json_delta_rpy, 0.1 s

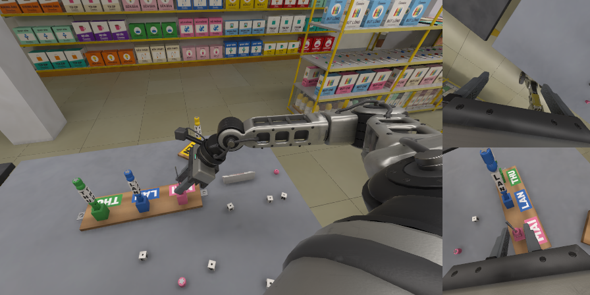R 429 -172 91, 36 54 -76, 83 -56 0, 31. L 385 371 202, 0 0 -100, 0 -100 0, 110. Base. Camera 106 -53 500, 59 -48 -65, -63 -78 0

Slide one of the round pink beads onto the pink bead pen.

{"right": {"grip": 0.31}}
